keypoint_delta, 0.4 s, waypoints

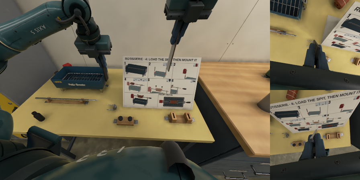R 139 110 364, 0 95 30, 100 -1 3, 5. L -141 217 388, 3 95 30, 100 -2 -4, 5. Base. Head 18 44. Camera 501, 0 69 72, 100 0 0

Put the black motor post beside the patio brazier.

R500499500505501500495501499 L500500500495499500504499499 B502536496 E500500
